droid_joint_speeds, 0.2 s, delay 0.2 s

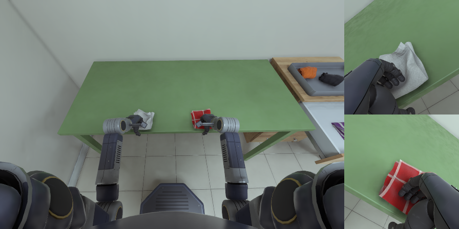R joints 30 1 -29 98 9 -66 -2, 461 -176 820, -6 11 -99, 100 4 -5, 52, tips 15 13 124, 21 80 125, 4 81 125, -13 81 122, -27 83 109. L joints 36 1 -33 99 9 -66 -3, 456 181 819, -7 -12 -99, -100 3 6, 52, tips 15 -13 124, 21 -81 125, 4 -80 125, -13 -81 121, -27 -83 109. Torso joints 641. Base. Head 0 56. Camera 103 0 1490, 56 0 -83, 0 -100 0

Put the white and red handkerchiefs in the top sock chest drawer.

[0.07, -0.44, 0.13, 0.13, 0.04, 0.60, -0.36, 0.46, 0.000, 0.000, 0.000, 0.000, 0.000, 0.000, 0.000, 0.000, 0.000, 0.000, 0.000, 0.000, 0.000, 0.000, 0.000, 0.09, -0.47, 0.18, 0.12, 0.10, 0.63, -0.44, 0.46, 0.000, 0.000, 0.000, 0.000, 0.000, 0.000, 0.000, 0.000, 0.000, 0.000, 0.000, 0.000, 0.000, 0.000, 0.000, 0.000, 0.000, 0.000, 0.00, 0.00, 0.00]
